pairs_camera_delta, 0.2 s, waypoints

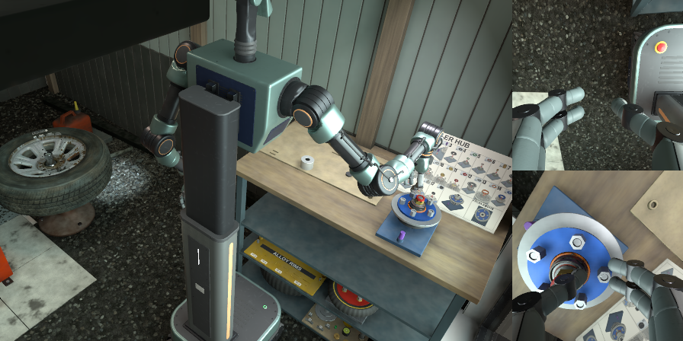R 592 55 1608, -5 78 62, -10 -62 78, 23, tips 0 -20 145, 12 20 146, -12 20 146. L -313 176 1963, -16 74 66, 72 54 -43, 30, tips 0 24 145, 12 -23 147, -12 -23 147. Base. Camera 2028, 6 -78 -62

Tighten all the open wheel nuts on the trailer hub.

R: position x=+6 y=-1 z=+2 rotation rx=+0.7 ry=-12.9 rz=-10.0 grip=+1 thumb thumb_x=+0 thumb_y=+0 thumb_z=+1 index index_x=+0 index_y=+0 index_z=+1 middle middle_x=+0 middle_y=+1 middle_z=+1 | L: position x=+0 y=+0 z=+0 grip=+1 thumb thumb_x=+0 thumb_y=+0 thumb_z=+0 index index_x=+0 index_y=+0 index_z=+0 middle middle_x=+0 middle_y=+0 middle_z=+0 | base forward=+0 left=+0 turn_left=+0.0
